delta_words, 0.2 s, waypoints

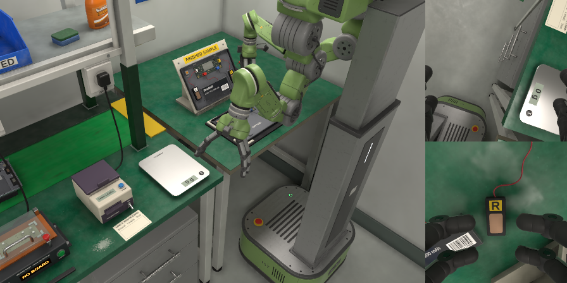R 191 937 1601, 0 100 -1, 10 -1 -99, 36, tips 18 -26 131, 18 26 131, -18 27 131, -18 -26 131. L 52 778 812, -25 93 -28, -89 -11 43, 126, tips 18 74 147, 18 -74 147, -18 -74 147, -18 74 147. Base. Camera 1746, 2 65 76, 100 -3 0

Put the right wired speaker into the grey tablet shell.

R left 1 down 21 tipaway 0 close 1t500499500i500500500m500500500r500500500 B500500500
